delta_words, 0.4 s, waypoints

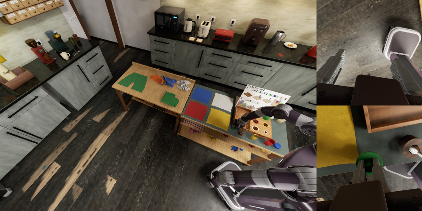R 785 1207 532, -1 100 1, 89 1 -45, 16. L 350 950 39, 0 100 0, 88 0 47, 94. Base. Camera 1286, -2 82 57, 100 3 0

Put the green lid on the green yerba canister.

R right 28 up 43 away 24 tipaway 0 close 16 L right 0 B500500500
